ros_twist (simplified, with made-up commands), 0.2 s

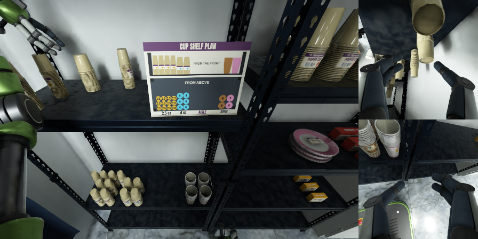R 309 -216 756, 60 -32 -73, -11 -94 32, 55, tips 0 -37 146, 12 35 146, -12 36 146. L 663 436 1505, 25 -51 -82, 93 35 6, 64, tips 0 41 145, 12 -40 147, -12 -40 147. Base. Head 0 38. Camera 119 2 1597, 79 0 -62, 0 -100 0

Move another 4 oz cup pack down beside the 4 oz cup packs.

right_twist: {linear: {x: 0.000, y: 0.000, z: 0.000}, angular: {x: 0.00, y: 0.00, z: 0.00}}
right_gripper: {position: 0.056}
right_thumb: {thumb_x: 0.000, thumb_y: 0.000, thumb_z: 0.000}
right_index: {index_x: 0.000, index_y: 0.000, index_z: 0.000}
right_middle: {middle_x: 0.000, middle_y: 0.000, middle_z: 0.000}
left_twist: {linear: {x: 0.093, y: -0.019, z: -0.003}, angular: {x: 0.12, y: 0.23, z: -0.03}}
left_gripper: {position: 0.065}
left_thumb: {thumb_x: 0.000, thumb_y: 0.000, thumb_z: 0.000}
left_index: {index_x: 0.000, index_y: 0.000, index_z: 0.000}
left_middle: {middle_x: 0.000, middle_y: 0.000, middle_z: 0.000}
cmd_vel: {linear: {x: 0.000, y: 0.000}, angular: {z: 0.00}}
head: {pan: 0.00, tilt: 0.00}
